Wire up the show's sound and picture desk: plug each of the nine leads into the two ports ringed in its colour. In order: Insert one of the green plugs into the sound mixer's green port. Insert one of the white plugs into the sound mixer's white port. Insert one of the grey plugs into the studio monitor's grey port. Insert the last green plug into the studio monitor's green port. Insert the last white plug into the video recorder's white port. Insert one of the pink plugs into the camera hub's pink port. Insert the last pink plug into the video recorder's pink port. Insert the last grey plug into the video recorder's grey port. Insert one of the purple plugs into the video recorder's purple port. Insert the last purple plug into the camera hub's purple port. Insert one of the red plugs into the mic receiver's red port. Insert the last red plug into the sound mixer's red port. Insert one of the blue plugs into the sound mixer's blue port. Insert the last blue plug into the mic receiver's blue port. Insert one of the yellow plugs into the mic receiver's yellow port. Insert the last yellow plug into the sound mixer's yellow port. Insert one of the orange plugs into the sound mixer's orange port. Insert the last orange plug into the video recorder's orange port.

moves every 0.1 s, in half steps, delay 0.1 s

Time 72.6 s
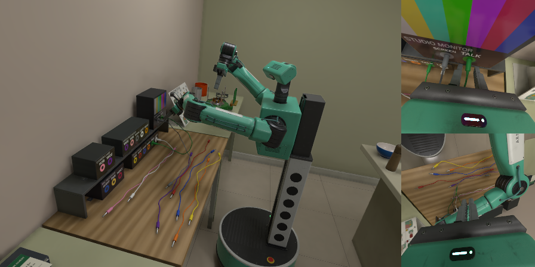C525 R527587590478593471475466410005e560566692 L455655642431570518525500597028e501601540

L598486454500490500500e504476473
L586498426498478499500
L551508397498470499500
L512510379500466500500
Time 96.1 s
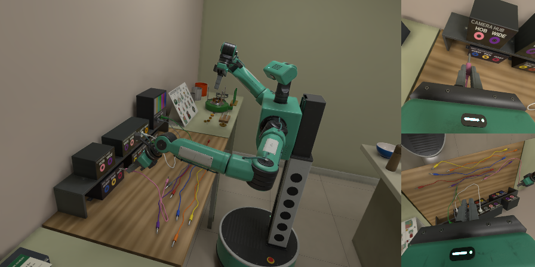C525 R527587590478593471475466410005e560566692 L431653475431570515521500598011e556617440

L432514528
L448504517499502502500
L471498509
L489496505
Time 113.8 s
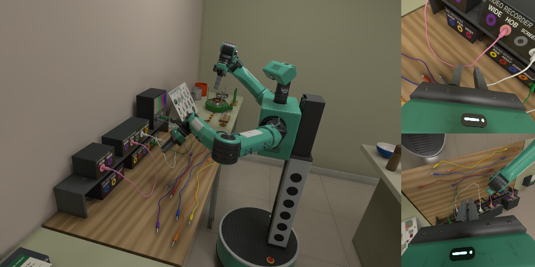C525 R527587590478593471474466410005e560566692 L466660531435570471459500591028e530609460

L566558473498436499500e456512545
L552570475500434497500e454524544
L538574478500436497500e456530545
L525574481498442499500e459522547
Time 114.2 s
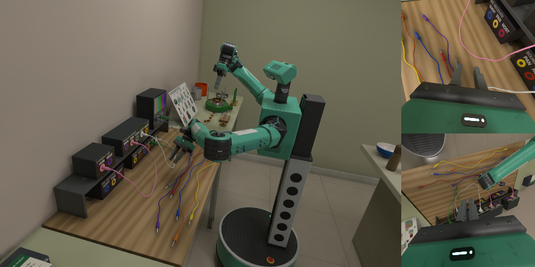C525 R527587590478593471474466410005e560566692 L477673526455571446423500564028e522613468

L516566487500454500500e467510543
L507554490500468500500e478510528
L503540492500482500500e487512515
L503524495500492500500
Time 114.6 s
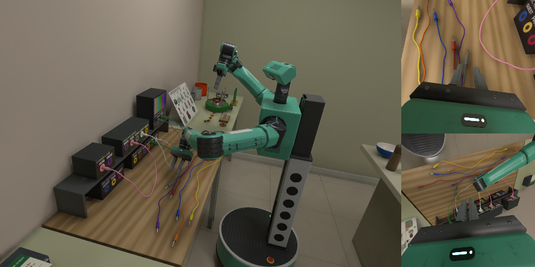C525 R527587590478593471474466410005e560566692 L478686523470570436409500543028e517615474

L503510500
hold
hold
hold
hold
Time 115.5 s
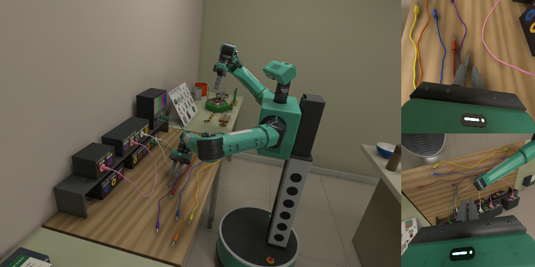C525 R527587590478593471474466410005e560566692 L477689519470571436410500543019e519617471

L489518470
L494516481
L496510492
L500504497
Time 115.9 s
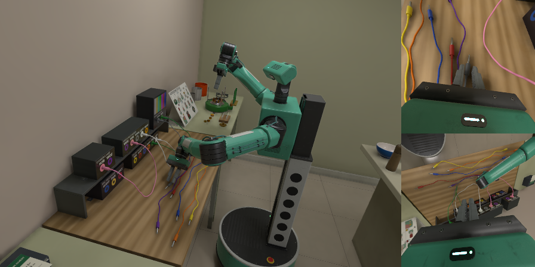C525 R527587590478593471474466410005e560566692 L474693514469571436410500544019e521618468

L500502500
L502502501
L502506501
L502510501
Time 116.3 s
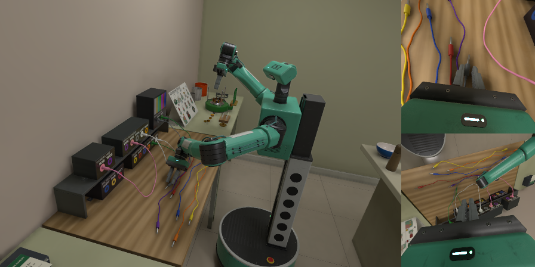C525 R527587590478593471474466410005e560566692 L474694514469571436410500544019e521619468

hold
hold
hold
L503498502500502500481
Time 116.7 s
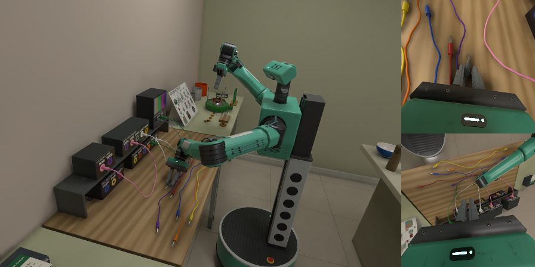C525 R527587590478593471474466410005e560566692 L474695514469571436410500544019e520619469

hold
L502498501
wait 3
L501484508
L503468517500502503500
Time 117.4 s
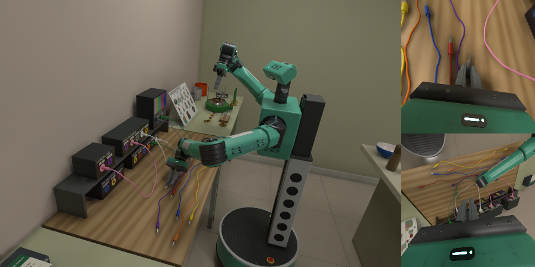C525 R527587590478593471474466410005e560566692 L474695514469571437411501545012e520619469

L501440533499516502500e498472503
L500418544500532500500e502460504
L495410553500546500500
L491416555500556500500
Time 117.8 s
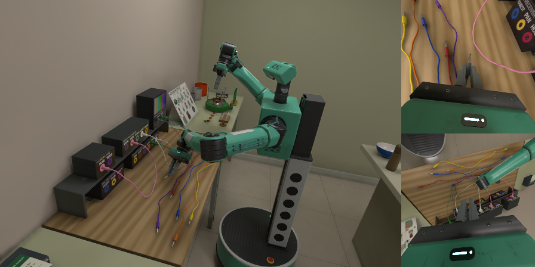C525 R527587590478593471474466410005e560566692 L473680523456571445421500562012e521612468

L484422554499560502500
L478426558499562502500
L472430564500562500500e518470488
L467434567500562500500
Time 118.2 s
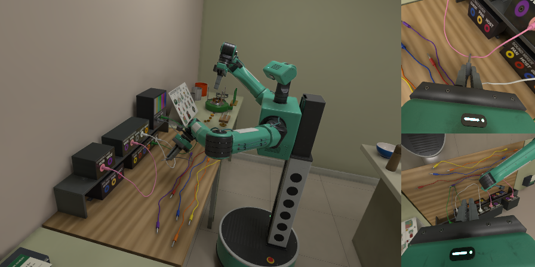C525 R527587590478593471474466410005e560566692 L469665535437571468456500590012e526606464

L455442566500562500500
L445454564500562500500
L434468559500562500500e506496495
L426480553502560501500e502500497
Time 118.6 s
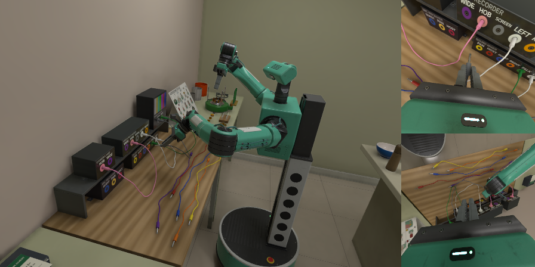C525 R527587590478593471474466410005e560566692 L457655548430571499499501600012e528604463

L420492544502548501500e489500512
L420502534502534501500e477500525
L431506525500518500500
L448506517
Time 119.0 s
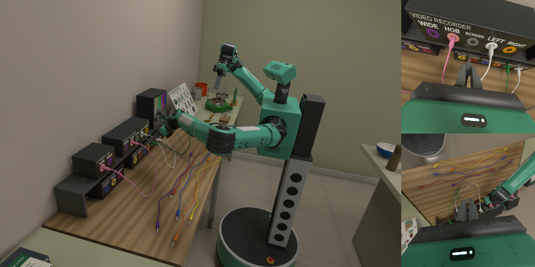C525 R527587590478593471474466410005e560566692 L441655555432571517525500597012e525603466

L471504509
L488500504
hold
hold
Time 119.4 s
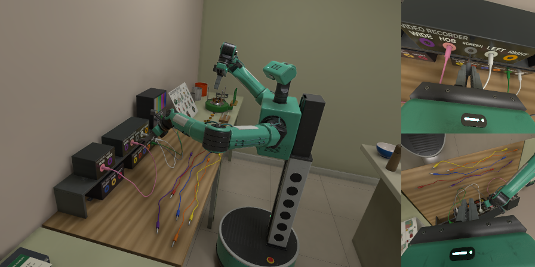C525 R527587590478593471474466410005e560566692 L436656557432571518525500597012e523603469

hold
hold
hold
L500500503
L497500505
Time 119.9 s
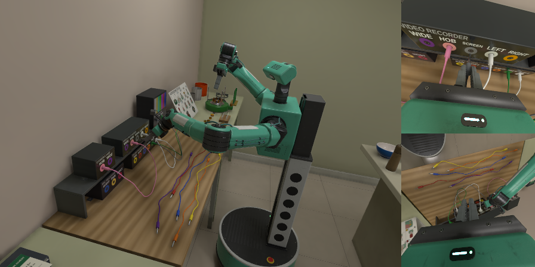C525 R527587590478593471474466410005e560566692 L436656557432571517525500597012e523603469

L492500504502500501500
L491498506
L492496504
L492496504
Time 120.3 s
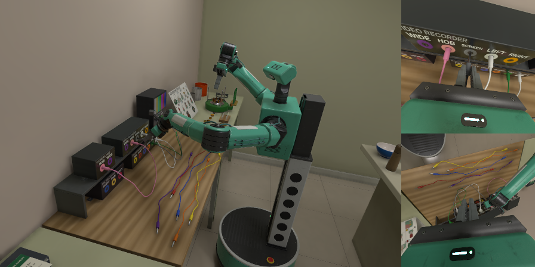C525 R527587590478593471474466410005e560566692 L434656558431571518525500597012e522604470

L493496503
L498498503
hold
hold
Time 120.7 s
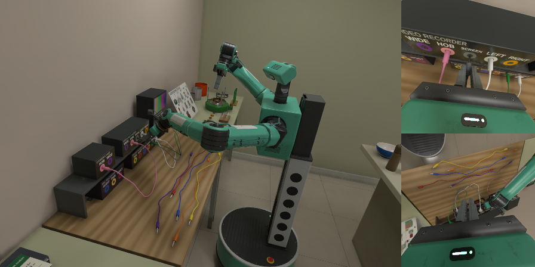C525 R527587590478593471474466410005e560566692 L433656558431570518525500597012e521604471

hold
hold
L495498504498502499500
L487498505
L480498508
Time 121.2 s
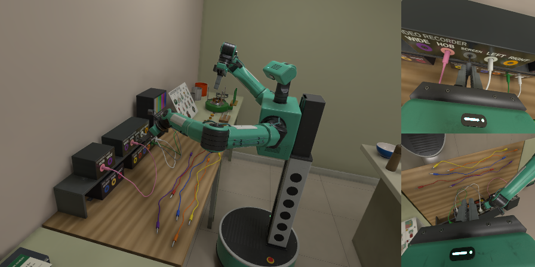C525 R527587590478593471474466410005e560566692 L432656558432571518526500597012e520604472

L476498510500500503500
L470496511
L466496510
L471498509501500506500
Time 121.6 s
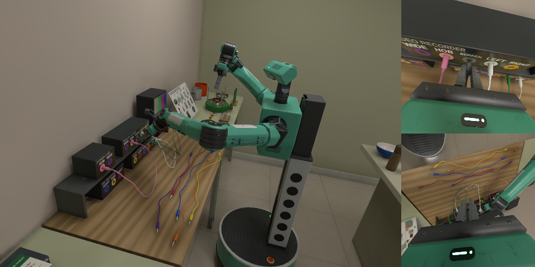C525 R528587590478593471475466410005e560566692 L428656559432571518526500597012e518604475

L484498506
hold
hold
hold
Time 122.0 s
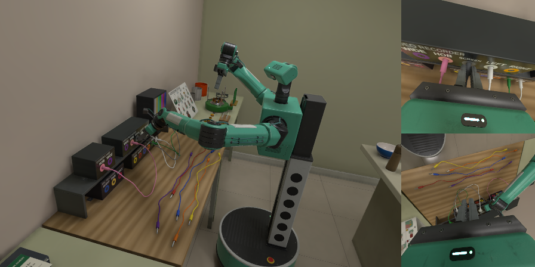C525 R528587590478593471475466410005e560566692 L427656559432572518526501597012e518604475

hold
hold
L496498502502500504500
L507498500500500503500
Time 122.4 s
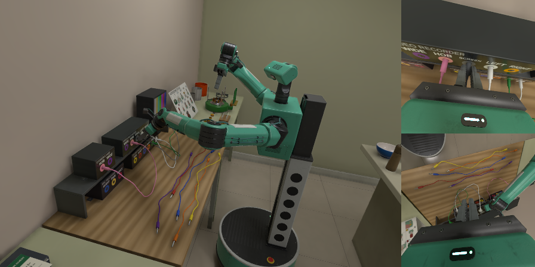C525 R528587590478593471475466410005e560566692 L427656559432572518526501597012e518604475

L510498500
hold
hold
hold
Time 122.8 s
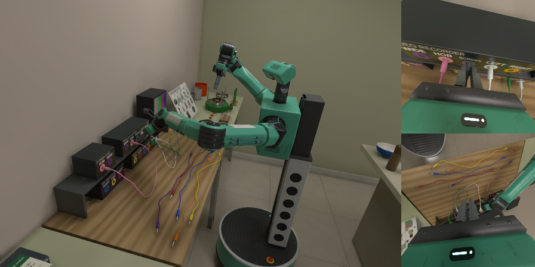C525 R527587590478593471474466410005e560566692 L427656559432571518526501597012e518604474

L504496501500500500500
hold
hold
hold
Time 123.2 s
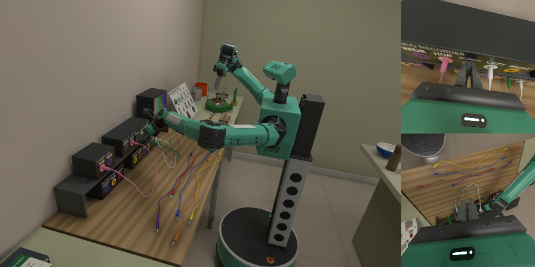C525 R527587590478593471474466410005e560566692 L427656559432571518526501597012e518604474

L504496501
hold
hold
hold
L503496502
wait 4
L503498500500500500516
hold
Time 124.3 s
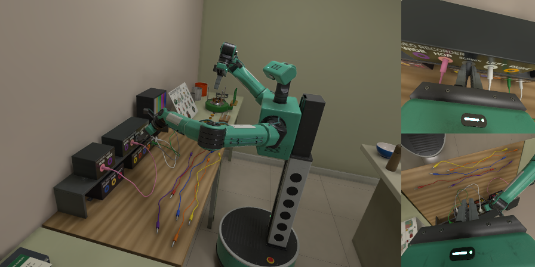C525 R527587590478593471474466410005e560566692 L427656559432571517526501597024e518604474

hold
L503496502
L510494500
L527488497
L552484488
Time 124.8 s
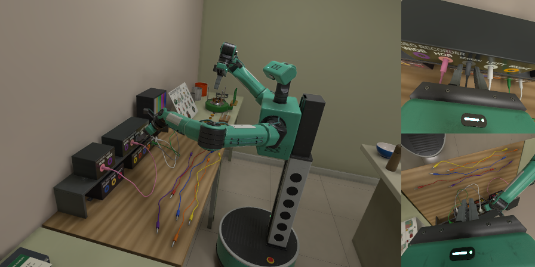C525 R527587590478593471474466410005e560566692 L428656559432571518526501597028e519604473

L585480480502502501500
L610484480500514500500e554502438
L619496491500534500500e563510432
L618510513500552500500e561520438
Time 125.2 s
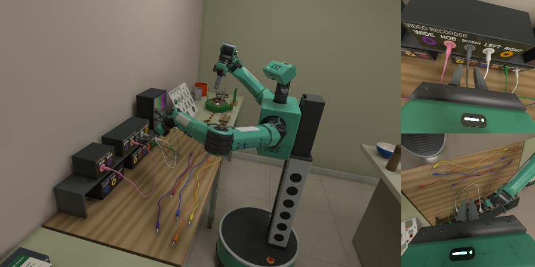C525 R527587590478593471474466410005e560566692 L446653555433571522532500595028e530605460

L614520536500562500500
L608524555498564499500
L606528565498564499500
L602530570500566500500
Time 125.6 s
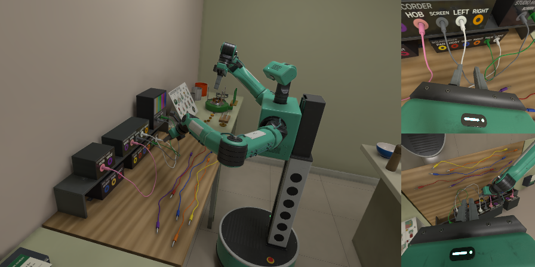C525 R527587590478593471474466410005e560566692 L469657563448571548568501573028e538609453

L602534570501566498500e490504507
L597544567501564498500e480502515
L588560562500564500500
L571576552500564500500
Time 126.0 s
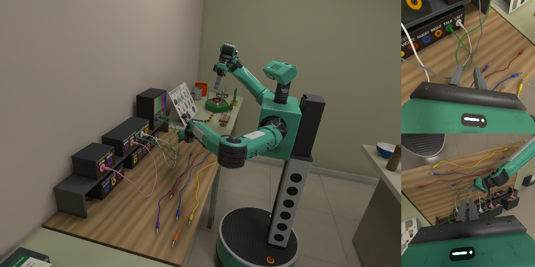C525 R527587590478593471474466410005e560566692 L490665576475571566594500535028e534611455

L550584540501560498500
L531582529501550498500
L516568519500534500500
L509548511499518502500
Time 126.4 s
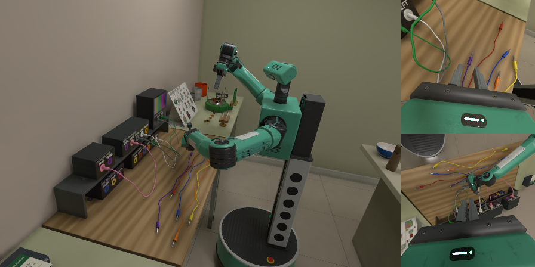C525 R527587590478593471474466410005e560566692 L498682584503571571600500497028e527619462

L507526505
L503510502500502500500
hold
hold
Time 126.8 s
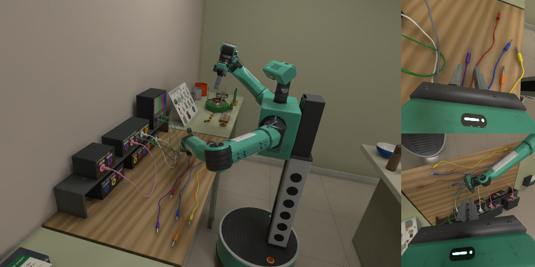C525 R527587590478593471474466410005e560566692 L499688585506571570600500491028e526621463

hold
hold
L504502515499502502500
L504506530500506503500
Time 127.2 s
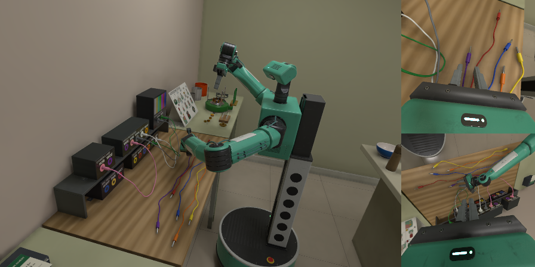C525 R527587590478593471474466410005e560566692 L499688586507571570600500491028e525621463

L503518544502510501500e466506542
L503526548500510500500
L505528538
L504526522500504500500
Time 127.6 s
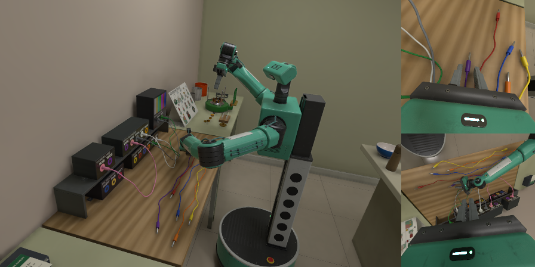C525 R527587590478593471474466410005e560566692 L499693594511571570599500485028e518622472

L505516511
L504506505
hold
L502500501
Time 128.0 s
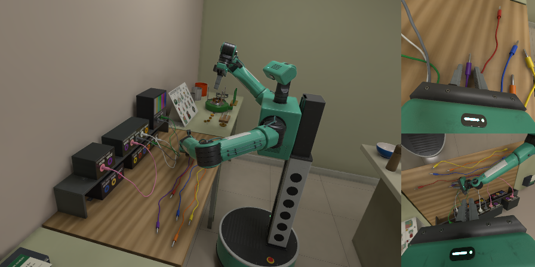C525 R527587590478593471474466410005e560566692 L500695596511571570599500484028e517624473

L502500501499498502472
hold
L502498501500500500500
hold
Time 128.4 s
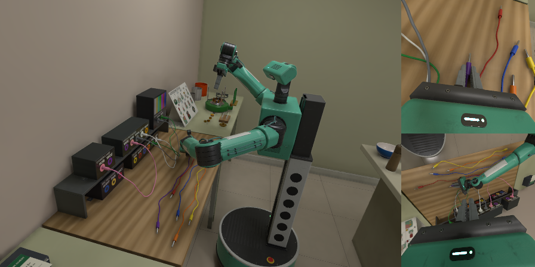C525 R527587590478593471474466410005e560566692 L499696596511571570599500484011e517624473

hold
hold
L501484496
L496466488500498500500
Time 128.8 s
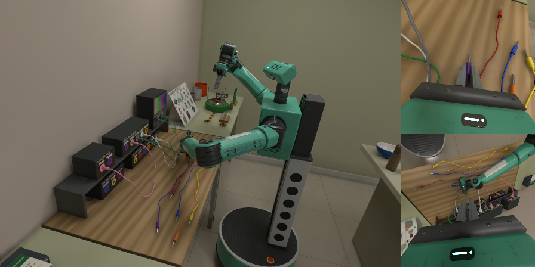C525 R527587590478593471474466410005e560566692 L499695595511571570599500484011e517624473

L487434474500486500500
L479406461500474500500
L468396445499460502500
L458402431499450502500e560452442
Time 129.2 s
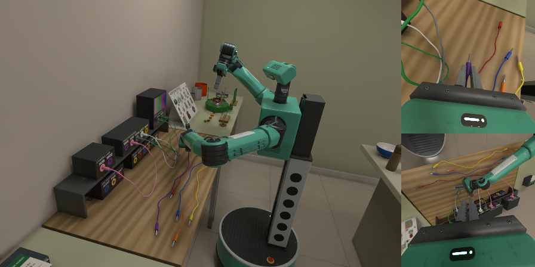C525 R527587590478593471474466410005e560566692 L494678587498571570600500502011e525615463

L447420416500446500500e568466438
L439438406500446500500e570486439
L434454399500446500500e565498450
L430462394500444500500e561504455
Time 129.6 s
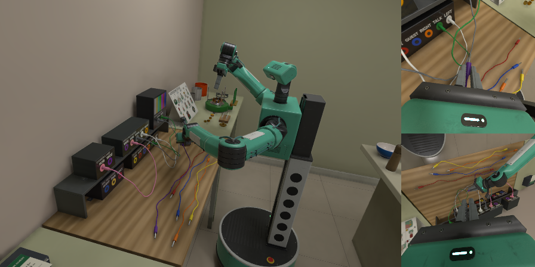C525 R527587590478593471474466410005e560566692 L482664568472571565592500540011e540611451

L430466392500444500500
L431466390500444500500
L431468390499444502500
L429468393499444502500
